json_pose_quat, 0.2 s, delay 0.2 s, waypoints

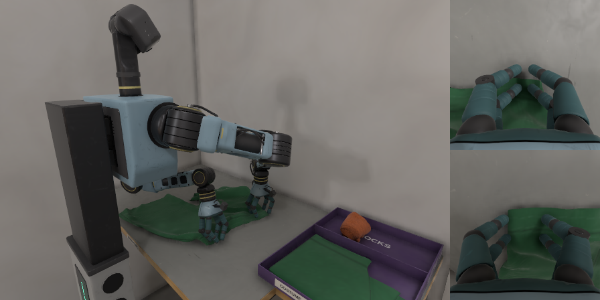R 507 -124 17, 0 0 -100, -97 25 0, 50, tips 18 -33 131, 19 33 131, -19 33 131, -19 -33 131. L 240 -136 24, -9 -34 -94, -100 1 9, 10, tips 19 13 131, 19 -13 131, -19 -13 131, -19 12 131. Base. Camera -283 -747 574, 66 70 -27, 72 -69 -3
{"right": {"position": [0.507, -0.124, 0.017], "rotation": [0.000, 0.614, -0.789, -0.002], "gripper": 0.050, "thumb": [0.018, -0.033, 0.131], "index": [0.019, 0.033, 0.131], "middle": [-0.019, 0.033, 0.131], "ring": [-0.019, -0.033, 0.131]}, "left": {"position": [0.240, -0.136, 0.024], "rotation": [0.152, 0.698, -0.694, 0.090], "gripper": 0.010, "thumb": [0.019, 0.013, 0.131], "index": [0.019, -0.013, 0.131], "middle": [-0.019, -0.013, 0.131], "ring": [-0.019, 0.012, 0.131]}, "base": [0.000, 0.000, 0.000]}

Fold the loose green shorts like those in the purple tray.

{"right": {"position": [0.507, -0.124, 0.012], "gripper": 0.049, "index": [0.019, 0.033, 0.132]}, "left": {"position": [0.239, -0.137, 0.022], "rotation": [0.153, 0.697, -0.694, 0.090], "middle": [-0.019, -0.015, 0.132], "ring": [-0.019, 0.013, 0.131]}}
